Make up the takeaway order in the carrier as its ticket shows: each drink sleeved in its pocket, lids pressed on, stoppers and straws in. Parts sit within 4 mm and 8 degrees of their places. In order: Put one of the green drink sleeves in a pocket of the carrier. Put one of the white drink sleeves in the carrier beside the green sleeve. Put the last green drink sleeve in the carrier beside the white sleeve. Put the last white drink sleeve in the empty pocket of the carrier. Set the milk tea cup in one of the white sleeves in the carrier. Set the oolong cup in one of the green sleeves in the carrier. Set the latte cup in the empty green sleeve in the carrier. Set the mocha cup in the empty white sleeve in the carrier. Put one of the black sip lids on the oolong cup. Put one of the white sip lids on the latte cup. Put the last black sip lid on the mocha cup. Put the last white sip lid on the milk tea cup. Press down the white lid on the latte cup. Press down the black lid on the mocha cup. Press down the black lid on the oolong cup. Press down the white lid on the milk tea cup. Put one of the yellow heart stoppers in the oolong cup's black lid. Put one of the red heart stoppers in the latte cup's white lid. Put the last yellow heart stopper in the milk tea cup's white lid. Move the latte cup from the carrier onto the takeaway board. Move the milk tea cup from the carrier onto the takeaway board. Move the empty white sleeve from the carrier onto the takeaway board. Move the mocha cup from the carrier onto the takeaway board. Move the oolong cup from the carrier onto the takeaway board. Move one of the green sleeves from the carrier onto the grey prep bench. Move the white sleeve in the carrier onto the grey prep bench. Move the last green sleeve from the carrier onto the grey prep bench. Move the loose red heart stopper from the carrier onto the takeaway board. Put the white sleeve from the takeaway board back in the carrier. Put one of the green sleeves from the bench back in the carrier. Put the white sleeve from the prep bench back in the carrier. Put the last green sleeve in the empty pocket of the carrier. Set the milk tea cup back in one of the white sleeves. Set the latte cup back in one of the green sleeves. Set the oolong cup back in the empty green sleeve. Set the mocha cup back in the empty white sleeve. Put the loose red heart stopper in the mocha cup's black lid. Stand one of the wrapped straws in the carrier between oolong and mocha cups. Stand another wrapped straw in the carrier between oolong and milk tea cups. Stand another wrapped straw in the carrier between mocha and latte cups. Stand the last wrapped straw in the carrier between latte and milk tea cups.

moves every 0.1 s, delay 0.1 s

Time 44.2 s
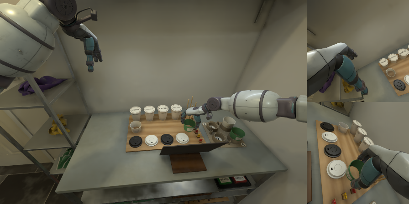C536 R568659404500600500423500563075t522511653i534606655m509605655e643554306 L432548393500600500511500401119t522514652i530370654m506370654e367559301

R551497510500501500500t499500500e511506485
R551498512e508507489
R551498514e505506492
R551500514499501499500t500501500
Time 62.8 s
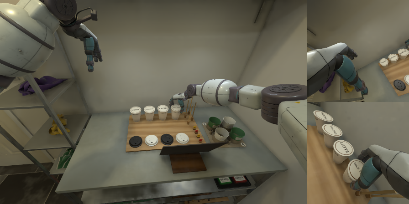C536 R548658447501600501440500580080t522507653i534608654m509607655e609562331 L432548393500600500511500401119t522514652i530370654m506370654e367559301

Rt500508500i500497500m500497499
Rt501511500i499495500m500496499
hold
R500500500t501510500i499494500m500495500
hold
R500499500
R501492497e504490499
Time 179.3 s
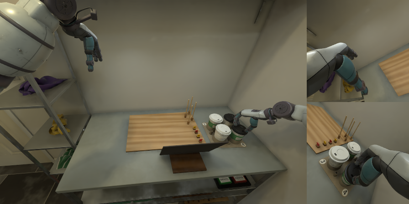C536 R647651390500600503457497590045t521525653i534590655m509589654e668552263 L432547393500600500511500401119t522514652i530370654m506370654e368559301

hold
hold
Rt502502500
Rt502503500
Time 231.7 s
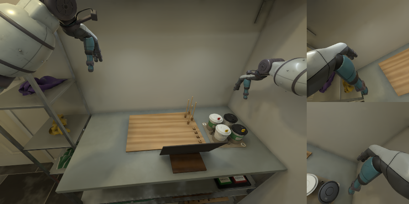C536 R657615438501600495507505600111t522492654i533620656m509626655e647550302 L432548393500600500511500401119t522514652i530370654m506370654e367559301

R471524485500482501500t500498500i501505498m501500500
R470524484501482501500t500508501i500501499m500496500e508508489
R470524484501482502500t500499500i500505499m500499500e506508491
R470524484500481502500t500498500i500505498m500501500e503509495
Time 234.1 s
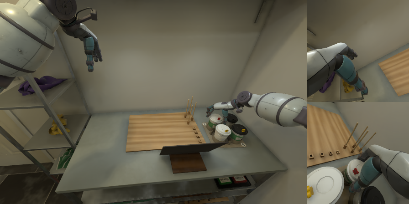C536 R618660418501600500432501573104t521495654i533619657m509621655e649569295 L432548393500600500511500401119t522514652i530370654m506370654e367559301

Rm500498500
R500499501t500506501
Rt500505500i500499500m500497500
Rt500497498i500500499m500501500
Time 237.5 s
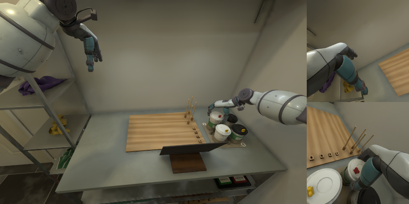C536 R618655418502600500432501573084t521506653i534611655m509610655e650567294 L432548393500600500511500401119t522514652i530370654m506370654e367559301

hold
hold
hold
R500498499
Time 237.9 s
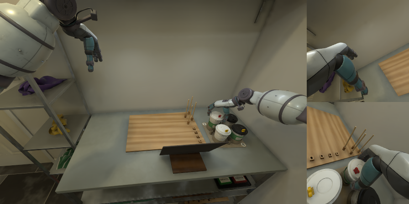C536 R618655418502600500432501573084t521506653i534611655m509610655e650567294 L432548393500600500511500401119t522514652i530370654m506370654e367559301

hold
R500493500t502508500i499495500
R500484500
R500470500
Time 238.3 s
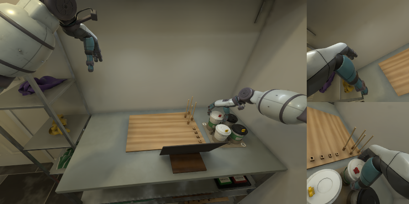C536 R618653418502600500432501573084t522506653i534611654m509610655e650567294 L432548393500600500511500401119t522514652i530370654m506370654e367559301

R500458499e506482495
R496456498e506481495
R490463496e506485495
R477477491e505490495
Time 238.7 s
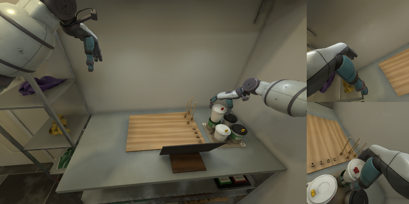C536 R617636418502600501432501573084t522506653i534612654m509610655e653561292 L432548394500600500511500401119t522514652i530370654m506370654e367559301

R464485487e505493494
R453491486e503494496
R448500484t500507501e500498501
R446503486e497500505
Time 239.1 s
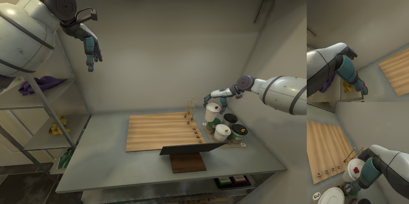C536 R600631412502600500432501573084t523506653i534612654m509610655e655557289 L432548393500600500511500401119t522514652i530370654m506370654e367559301

R446504491500500501500e493500510
R446506495e489501516
R446507499e486503521
R446506505e481505526
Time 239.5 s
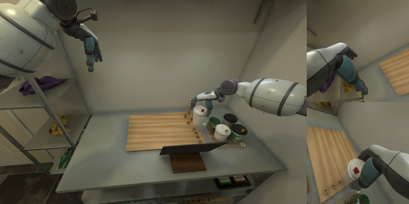C536 R577634409502600500432501573085t522506654i534612654m509610655e652557294 L432548394500600500511500401119t522514652i530370654m506370654e367559301

R447505510e477505528
R448506514e473505531
R449510517e469507533
R452514520e467509533
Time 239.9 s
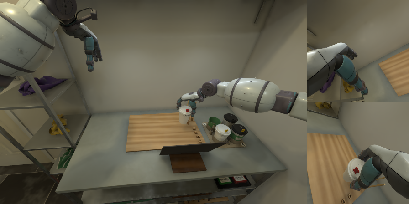C536 R553637413501600500432501573084t522506654i534612654m509610655e642559306 L432548393500600500511500401119t522514652i530370654m506370654e367559301

R454516523t499507500e465510531
R461523520e467513526
R471528515e472515519
R484527509e481514511
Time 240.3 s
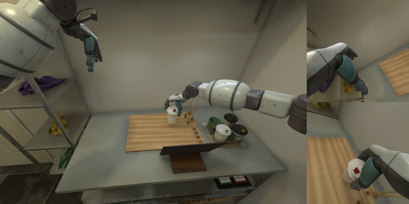C536 R535646422501600500432501573084t521506654i534612654m509610655e627564319 L432548393500600500511500401119t522514652i530370654m506370654e367559301

R494521503e491510504
R500513500e498506501
hold
hold
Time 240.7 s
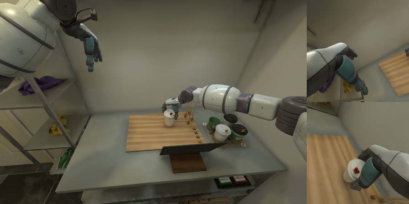C536 R532655424501600500432501573084t521506654i534612654m509610655e621568323 L432548393500600500511500401119t522514652i530370654m506370654e367559301

hold
hold
R500500499
hold
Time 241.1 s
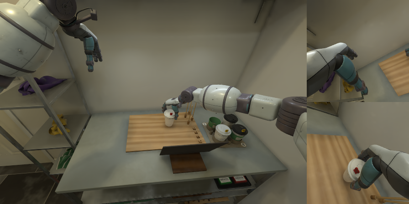C536 R532654424501600500432501573084t521506654i534612654m509610655e621568322 L432548393500600500511500401119t522514652i530370654m506370654e367559301

hold
hold
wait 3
R500503499
R500507499501500499500
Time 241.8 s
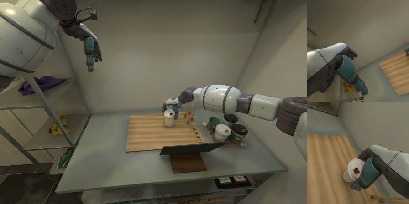C536 R532654424501600500432501573084t521506654i534612654m509610655e621568322 L432548393500600500511500401119t522514652i530370654m506370654e367559301

R500507500
R500503500500500499500
R500502500
R499502500
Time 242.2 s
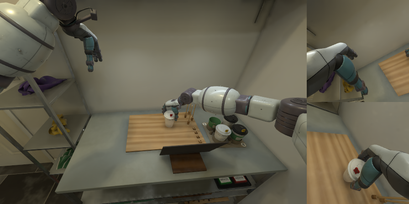C536 R532657423503600501432501573084t521506654i534612654m509610655e621570322 L432548393500600500511500401119t522514652i530370654m506370654e367559301

hold
R500499500t502507500
hold
hold
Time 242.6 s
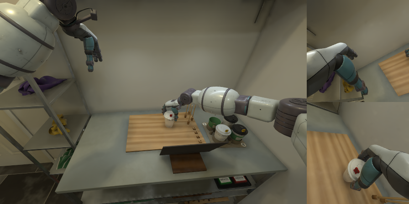C536 R532658424503600501432501573084t522506653i534612654m509610655e620570323 L432548393500600500511500401119t522514652i530370654m506370654e367559301

hold
R500500499
hold
R500500500
Rt499507501
R500500500
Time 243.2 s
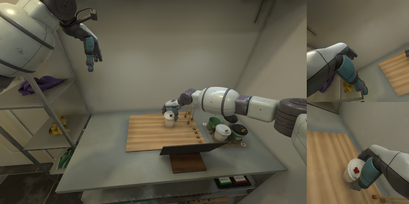C536 R532658424503600501432501573084t522506653i534611654m509610655e620570323 L432548393500600500511500401119t522514652i530370654m506370654e367559301

hold
Rt500510500i500492501m500496500
hold
R500501500t501507500i500494501m500497500
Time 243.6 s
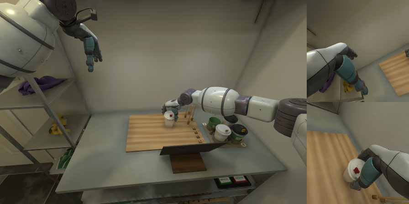C536 R532658424503600501432501573084t521506654i534611654m509609655e620570323 L432548393500600500511500401119t522514652i530370654m506370654e367559301

Rt500502500i500498500m500499500
R500500500t500500501i500501500m500501500
Ri500502500m500502500
Rt500500501m500502500
Rt501500500i499502500m500502500
Rt501498500i499503500m500504500
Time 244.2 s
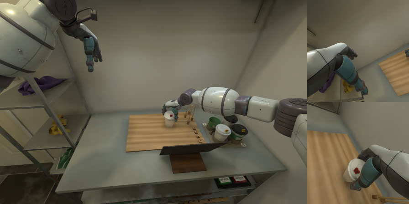C536 R532658424503600501432501573088t521503654i534613655m509611655e620570323 L432548393500600500511500401119t522514652i530370654m506370654e367559301

Rt501493500i500507500m500509500
Rt501487499i500509500m500511500
Rt500491499
Rt500497500
Rt500501500
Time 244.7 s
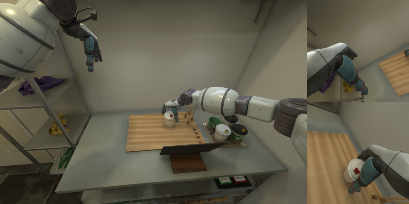C536 R532658424503600501432501573110t522492653i534623655m509622655e620570323 L432548393500600500511500401119t522514652i530370654m506370654e367559301

hold
hold
hold
hold
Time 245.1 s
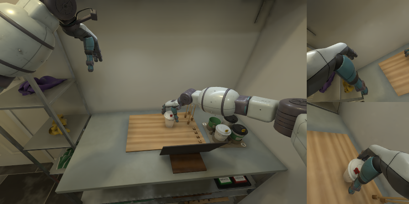C536 R532658424503600501432501573109t522493654i533623655m509622655e620570323 L432548393500600500511500401119t522514652i530370654m506370654e367559301

hold
hold
R500498500
R500489500
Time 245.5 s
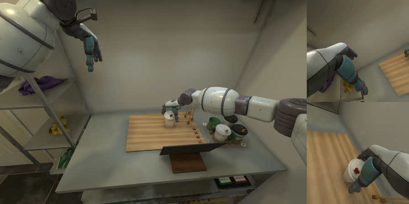C536 R532658424503600501432501573109t522493654i533623655m509622655e620570323 L432548393500600500511500401119t522514652i530370654m506370654e367559301

R501478500
R504469498e509484497
R510468495e513482493
R524473490e522486485
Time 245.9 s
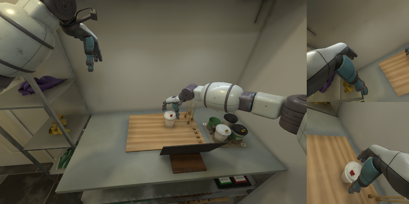C536 R533648423503600501432501573109t522493654i533623655m509622655e623566322 L432548393500600500511500401119t522514652i530370654m506370654e367559301

R537481485e530490477
R548491481499500501500e534494471
R552495481e535495468
R553498480e533495467
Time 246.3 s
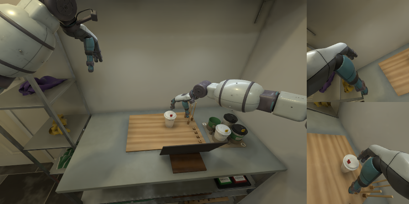C536 R550641417502600501432501573109t522493654i533623655m509623655e635562313 L432548393500600500511500401119t522514652i530370654m506370654e367559301

R552502479e530497467
R552499480e528496466
R552500480e526496466
R552501480e524496466
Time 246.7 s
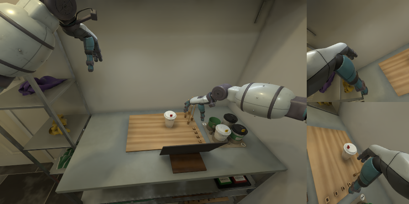C536 R573641408502600501432501573109t522493654i533623655m509623655e649560298 L432548393500600500511500401119t522514652i530370654m506370654e367559301

R552501480499500501500e522496467
R552500480e520495467
R552502480
R551503480
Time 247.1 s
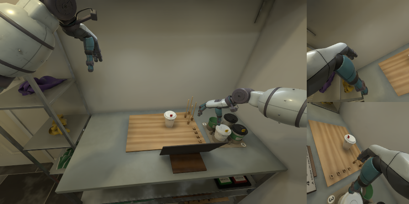C536 R596641399501600501432500573109t522493654i533623655m509623655e658558283 L432548393500600500511500401119t522514652i530370654m506370654e367559301

R550507480
R542514483
R532519488
R518520494
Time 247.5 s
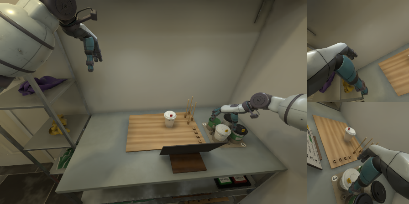C536 R616646391501600501432500573109t522493654i533623655m509623655e664557271 L432547393500600500511500401119t522514652i530370654m506370654e367559301

R507517498
R501509500
R500503500
hold
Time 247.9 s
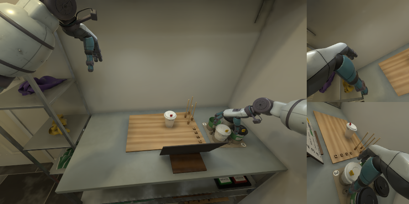C536 R619651389501600500432501573109t522493654i533623655m509623655e665558269 L432548393500600500511500401119t522514652i530370654m506370654e367559301

hold
hold
hold
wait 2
R499512501t500503500i500497500m500498500
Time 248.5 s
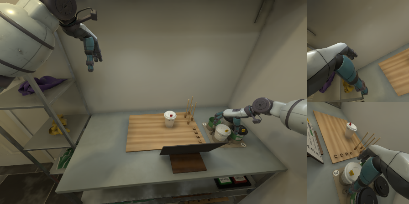C536 R619651390501600500432501573109t522493654i533623655m509623655e665558270 L432548393500600500511500401119t522514652i530370654m506370654e367559301

R499523501500500501500t500507501i500496501m500497500
R499523501t500500499i500499500m500499500e496504508
R500515501t500501500i500499500m500499500
R500506500t500512502i500494501m500493500
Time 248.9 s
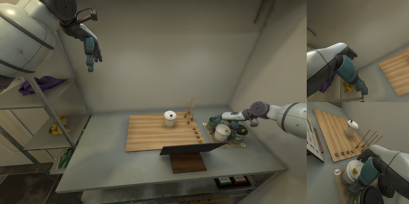C536 R619659390500600500432500573102t522498654i533620655m509620655e663560272 L432548393500600500511500401119t522514652i530370654m506370654e367559301

Rt499500500i500501500m500499500
Rt500497499i500501499
Rt500493498m500504500
Rt500498499i500501499m500498499
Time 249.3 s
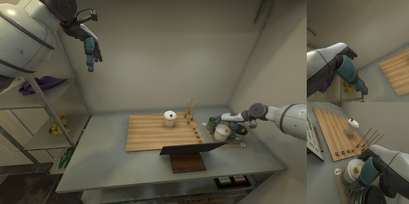C536 R619660390500600500432500573099t521499654i533619655m509618655e663561273 L432548393500600500511500401119t522514652i530370654m506370654e367559301

Rt500503500i500498500m500494500
Rt500507500i500494500m500490500
Rt500510500i500491500m500489500
Rt500511500i500489500m500490500
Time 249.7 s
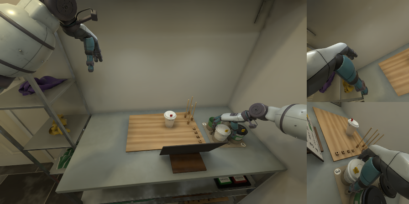C536 R619661390500600500432500573095t522500653i533617654m509613655e663561273 L432548393500600500511500401119t522514652i530370654m506370654e367559301

Rt500505500i500494500m501500500
Rt500502501i500499501m500499500
Rt500506501i500498501m500498500
Rt500510500i500496500m500495499
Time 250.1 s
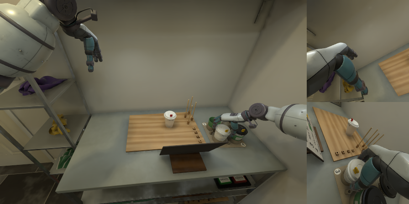C536 R619661390500600500432500573085t521504653i534611654m509609655e663561273 L432548393500600500511500401119t522514652i530370654m506370654e367559301

Ri500495500
hold
hold
Rt501509501
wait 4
R499497500
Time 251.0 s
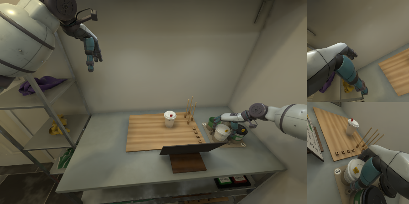C536 R619661390501600500432500573084t521505653i534611654m509608654e663561273 L432548393500600500511500401119t522514652i530370654m506370654e367559301

R499494500
R500491501
R500489500
R500487500
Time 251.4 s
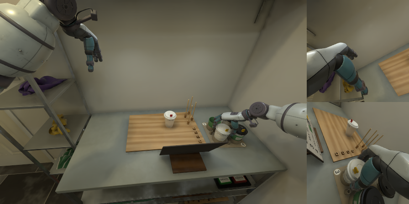C536 R619658390500600500432500573084t522506654i534611654m509608654e663560272 L432548393500600500511500401119t522514652i530370654m506370654e367559301

R500488500
R500492500
hold
hold
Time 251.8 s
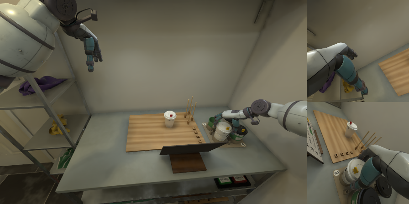C536 R619655390501600500432500573084t522505654i534611655m509608654e664559271 L432548393500600500511500401119t522514652i530370654m506370654e367559301

hold
hold
hold
R500487500
R500475500
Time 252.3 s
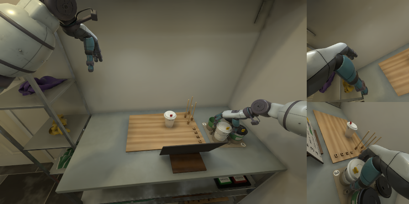C536 R619654390500600500432500573084t522505654i534611655m509608654e664559271 L432548393500600500511500401119t522514652i530370654m506370654e367559301

R500461500
R498456499
R491460500
R482471500
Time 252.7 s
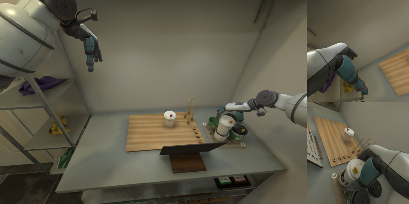C536 R618638390501600501432500573084t522505654i534611655m509608654e665556268 L432548393500600500511500401119t522514652i530370654m506370654e367559301

R466485501
R453496502499500500500e494499516
R446505501
R444508501
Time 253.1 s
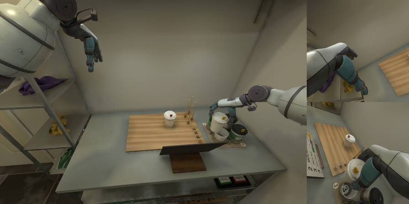C536 R602633391501600500432501573084t522505654i534611655m509608654e664554270 L432548393500600500511500401119t522514652i530370654m506370654e367559301

R444512500
R445513500
R445513500e485506528
R444512501e483505530
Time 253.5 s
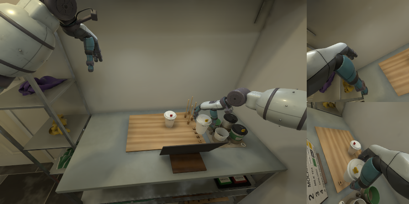C536 R578639391501600499432501573084t522505654i534611655m509608654e660557281 L432548393500600500511500401119t522514652i530370654m506370654e367559301

R445511502500499500500e481507530
R445512501e479510530
R445512500e477511530
R446514499e476512530
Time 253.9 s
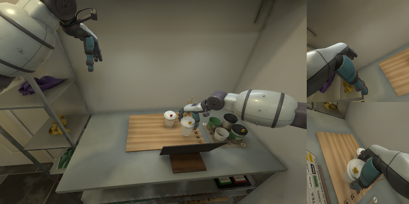C536 R553644391501600499431501573084t522505654i534611655m509608654e651561294 L432548393500600500511500401119t522514652i530370654m506370654e367559301

R451514501500500501500e476512528
R459516501e478512523
R474515500500500500500
R489513500
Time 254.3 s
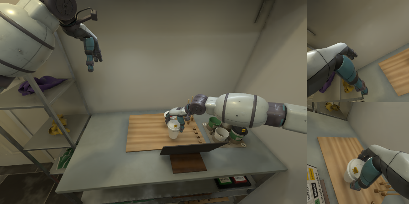C536 R534651391501600498431502573084t522505654i534611655m509608654e641566306 L432548393500600500511500401119t522514652i530370654m506370654e367559301

R498508499
hold
hold
hold
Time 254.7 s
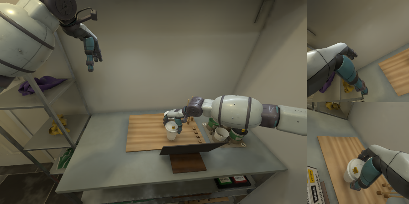C536 R532654392501600498431502573084t522505654i534611655m509608654e638568308 L432548393500600500511500401119t522514652i530370654m506370654e367559301

hold
hold
R500499500
hold
hold
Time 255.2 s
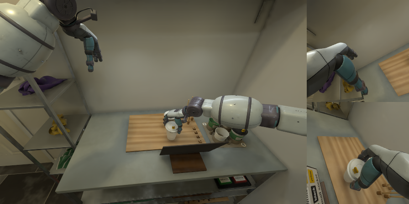C536 R532654391501600498431502573084t522505654i534611655m509608654e639568308 L432548393500600500511500401119t522514652i530370654m506370654e367559301

R500503501
R500506502499500501500t502509500i499495500m500496500
R500507501
R500505500500500500500
R500503500
